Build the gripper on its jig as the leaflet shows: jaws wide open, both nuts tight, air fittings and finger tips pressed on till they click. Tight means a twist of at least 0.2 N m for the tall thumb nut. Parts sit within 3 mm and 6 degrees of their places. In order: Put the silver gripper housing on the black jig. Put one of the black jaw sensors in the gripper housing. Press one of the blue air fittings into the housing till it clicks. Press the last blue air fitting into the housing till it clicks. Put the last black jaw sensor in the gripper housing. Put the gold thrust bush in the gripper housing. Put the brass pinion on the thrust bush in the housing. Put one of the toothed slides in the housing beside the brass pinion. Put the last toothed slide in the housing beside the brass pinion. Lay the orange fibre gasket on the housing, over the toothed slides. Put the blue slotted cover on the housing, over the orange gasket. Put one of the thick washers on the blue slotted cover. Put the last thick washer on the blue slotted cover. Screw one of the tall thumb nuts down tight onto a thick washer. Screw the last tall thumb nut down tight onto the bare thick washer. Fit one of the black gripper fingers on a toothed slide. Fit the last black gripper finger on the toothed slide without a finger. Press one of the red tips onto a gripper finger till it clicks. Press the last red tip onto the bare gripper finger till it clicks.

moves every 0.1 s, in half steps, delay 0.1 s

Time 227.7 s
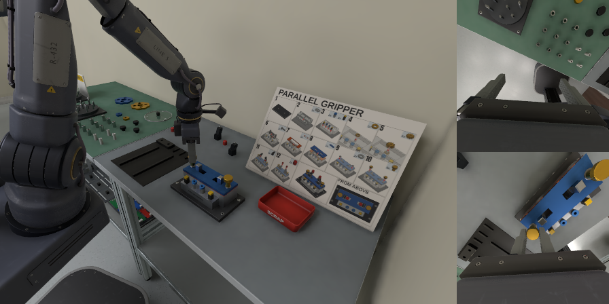C532 R477600399500600500515500401025e435486362 L329568477500600500593500464110e298488409

R498500499500584500500
R498500499500602500500
R498500499500604500500e468506547
R498500499500602500500
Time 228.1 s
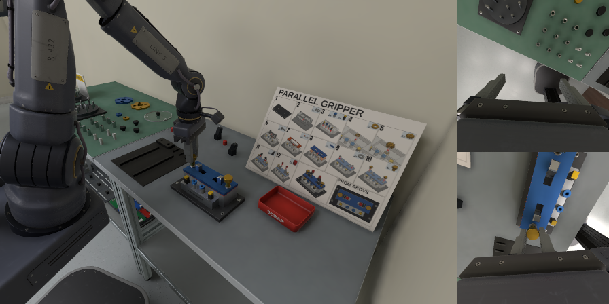C532 R477600399500600500459500409025e431486366 L329568477500600500593500464110e298488409

R497500497500604500500
R497500497500604502500
R497500497500602502500
R497500497500604500500
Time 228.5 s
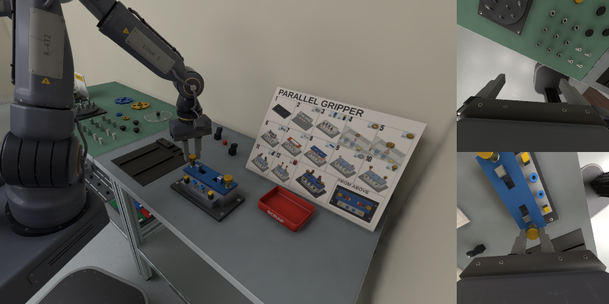C532 R477600399500600501408500462025e424488376 L329568478500600500593500464110e298488409

R497500497498604500500
R497500497498604500500
R497500497500602500500
R497500497500602502500
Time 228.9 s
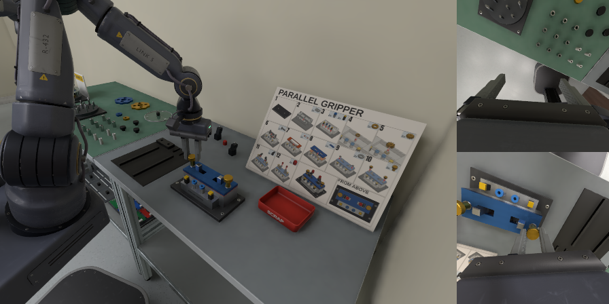C532 R477600399501600500407500535024e417492387 L329568478500600500593500464110e298488409

R497500497500604502500
R497500497499602502500
R497500497499602502500
R497500497500588502500e474552556
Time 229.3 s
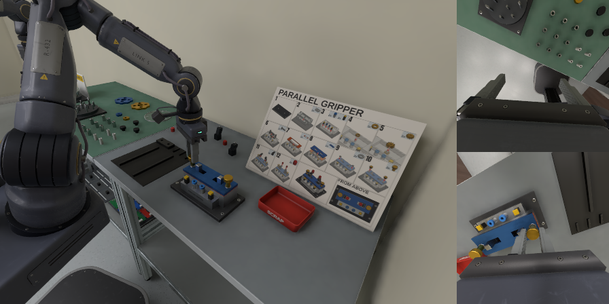C532 R477600399500600500456500590025e411500399 L329568477500600500593500464110e298488409

R495500497500576500500e472572569
R495500497498564500500e472596579
R495500497500542502500e482582562
hold
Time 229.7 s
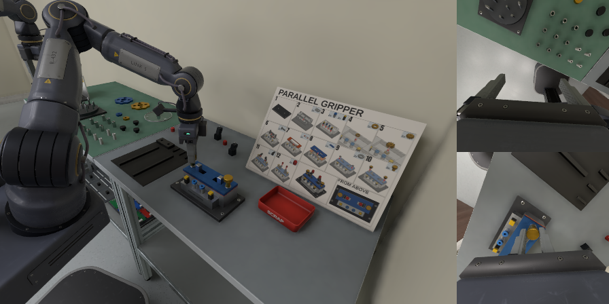C532 R477600399501600500508500600024e405514412 L329568477500600500593500464110e298488409

hold
hold
R500498498500500500500
hold
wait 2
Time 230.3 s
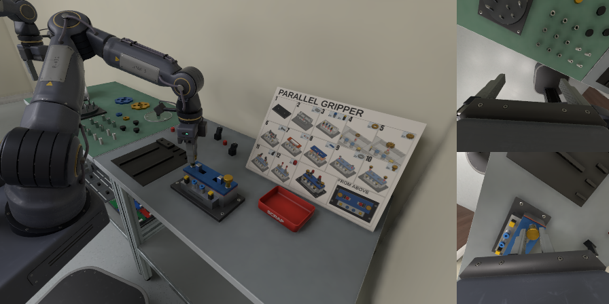C532 R477600399501600501511499599024e404519416 L329568477500600500593500464110e298488408

R500498498500500500510
R500498498500500500508
hold
hold
R500500498500498500500
